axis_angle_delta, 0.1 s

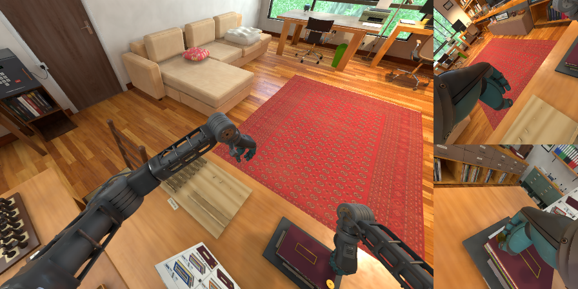R 463 -350 73, -1 1 -100, -99 -13 0, 9, tips 16 32 124, 21 62 126, 6 51 121, -10 43 56. L 646 74 281, -2 3 -100, -73 68 3, 20, tips 15 -29 125, 24 -64 126, 6 -65 125, -10 -41 66. Base. Camera 233 29 818, 62 24 -75, 36 -93 0

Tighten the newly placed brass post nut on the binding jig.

right position: 0.0 -0.8 0.0; rotation: -0.29 -0.11 0.95 1.6; gripper: 0.0; thumb: 0.2 0.5 -0.1; index: 0.0 -0.4 -0.1; middle: 0.0 -0.1 -0.1; ring: 0.0 -0.1 0.1
left position: 0.0 -0.2 0.0; rotation: -0.99 0.11 -0.02 0.1; thumb: 0.0 0.0 0.0; ring: 0.0 0.0 0.0
